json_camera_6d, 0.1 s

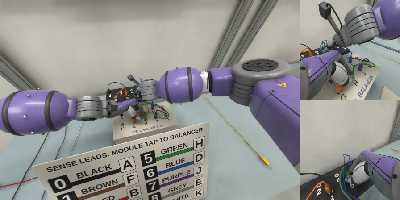R -68 -56 596, -56 30 78, 51 -62 60, 1, tips 15 35 125, 16 58 126, 7 45 63, -10 43 55. L -30 77 464, 62 66 43, -27 69 -67, 0, tips 16 -37 124, 16 -58 127, 6 -45 63, -10 -43 56. Base. Head 0 46. Camera 511, 0 -70 -72
{"right": {"position": [-0.068, -0.056, 0.596], "rotation": [-0.660, -0.725, -0.196, 0.506, -0.622, 0.598], "gripper": 0.001, "thumb": [0.015, 0.035, 0.125], "index": [0.016, 0.058, 0.126], "middle": [0.007, 0.045, 0.063], "ring": [-0.010, 0.043, 0.055]}, "left": {"position": [-0.030, 0.077, 0.464], "rotation": [0.737, -0.301, -0.605, -0.267, 0.692, -0.670], "gripper": 0.000, "thumb": [0.016, -0.037, 0.124], "index": [0.016, -0.058, 0.127], "middle": [0.006, -0.045, 0.063], "ring": [-0.010, -0.043, 0.056]}, "base": [0.000, 0.000, 0.000], "head": [0.001, 0.799]}

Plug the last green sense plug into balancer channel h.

{"right": {"position": [-0.067, -0.055, 0.597], "rotation": [-0.660, -0.725, -0.195, 0.506, -0.622, 0.598], "gripper": 0.000, "thumb": [0.019, 0.054, 0.119], "index": [0.019, 0.040, 0.120], "middle": [0.007, 0.045, 0.063], "ring": [-0.010, 0.042, 0.056]}, "left": {"position": [-0.030, 0.077, 0.464], "rotation": [0.738, -0.301, -0.604, -0.268, 0.691, -0.671], "gripper": 0.000, "thumb": [0.018, -0.064, 0.112], "index": [0.022, -0.026, 0.111], "middle": [0.006, -0.045, 0.063], "ring": [-0.010, -0.043, 0.056]}, "base": [0.000, 0.000, 0.000], "head": [0.001, 0.799]}
